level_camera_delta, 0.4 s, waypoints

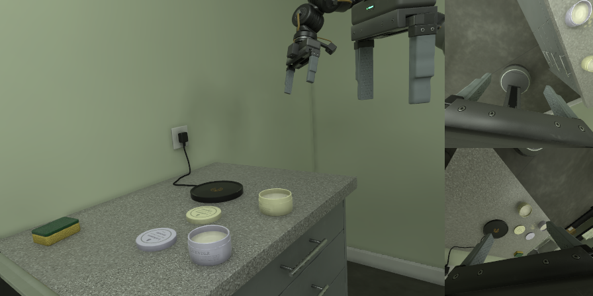R 222 23 1001, -26 90 -35, 35 -25 -90, 110. L 216 31 446, 0 100 0, -9 0 100, 110. Camera 343, -2 19 98, 100 9 0

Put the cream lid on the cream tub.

R493512554481476538500 L500500500
